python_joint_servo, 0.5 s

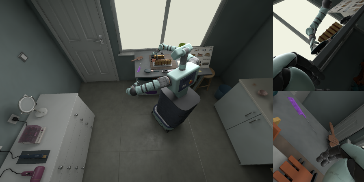R joints 80 44 -62 58 -99 63 130, 677 -152 832, -1 0 -100, 57 82 -1, 68, tips 13 -1 104, 18 79 105, 4 80 105. L joints 43 71 -80 76 -137 -67 -134, 463 296 706, 35 -60 -71, -24 68 -69, 18, tips 13 -24 105, 18 -55 105, 3 -55 106. Torso joints 180. Base. Camera -398 812 1996, 49 -28 -82, -54 -84 -4
right.servo_j([1.390, 0.760, -1.080, 1.005, -1.723, 1.094, 2.262])
right.gripper.move(0.068)
right.move_thumb(0.013, -0.001, 0.104)
right.move_index(0.018, 0.079, 0.105)
right.move_middle(0.004, 0.080, 0.105)
left.servo_j([0.750, 1.243, -1.397, 1.330, -2.391, -1.172, -2.344])
left.gripper.move(0.018)
left.move_thumb(0.013, -0.024, 0.105)
left.move_index(0.018, -0.055, 0.105)
left.move_middle(0.003, -0.055, 0.106)
torso.move(0.180)
base.move(0.000, 0.000, 0.000)

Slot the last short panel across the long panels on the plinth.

right.servo_j([1.370, 0.744, -1.079, 0.989, -1.722, 1.070, 2.250])
right.gripper.move(0.067)
right.move_thumb(0.013, -0.001, 0.105)
